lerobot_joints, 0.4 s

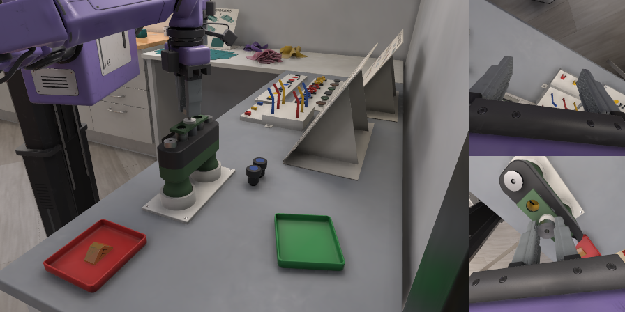R joints 114 75 81 126 -35 -121 -128, 394 -277 1047, 0 0 -100, 66 -75 0, 24. L joints 142 40 68 123 100 99 -138, 345 98 1114, 0 0 -100, 0 100 0, 94. Torso joints 748. Base. Camera 546 -909 1269, -8 89 -46, 99 10 2
{"right_j1.pos": 114.3, "right_j2.pos": 74.7, "right_j3.pos": 81.0, "right_j4.pos": 126.0, "right_j5.pos": -34.6, "right_j6.pos": -121.5, "right_j7.pos": -128.1, "right_grip.pos": 26, "left_j1.pos": 142.4, "left_j2.pos": 40.0, "left_j3.pos": 68.2, "left_j4.pos": 123.5, "left_j5.pos": 99.9, "left_j6.pos": 99.3, "left_j7.pos": -137.5, "left_grip.pos": 100, "t1.pos": 748.0, "forward.pos": 0.0, "left.pos": 0.0, "turn_left.pos": 0.0}

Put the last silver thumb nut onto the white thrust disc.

{"right_j1.pos": 113.3, "right_j2.pos": 75.0, "right_j3.pos": 80.6, "right_j4.pos": 126.4, "right_j5.pos": -36.5, "right_j6.pos": -120.1, "right_j7.pos": -128.9, "right_grip.pos": 20, "left_j1.pos": 142.4, "left_j2.pos": 40.0, "left_j3.pos": 68.2, "left_j4.pos": 123.5, "left_j5.pos": 99.9, "left_j6.pos": 99.3, "left_j7.pos": -137.5, "left_grip.pos": 100, "t1.pos": 748.0, "forward.pos": 0.0, "left.pos": 0.1, "turn_left.pos": 0.0}
